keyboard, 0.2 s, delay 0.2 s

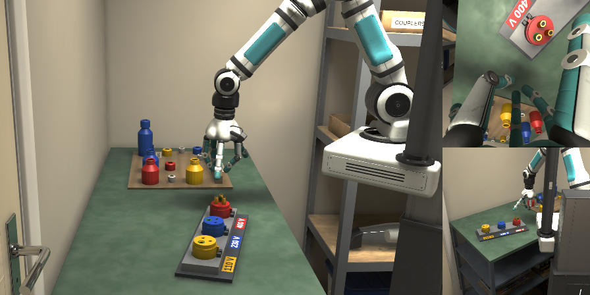R 16 443 1351, -3 100 3, -92 -4 38, 21, tips 0 -18 146, 113 -37 129, 11 15 147, -11 15 147, -112 -37 130. Base. Camera 581, 1 27 96, 100 -4 0

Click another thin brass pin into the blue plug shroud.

> a3 f1 w54 q2 x1
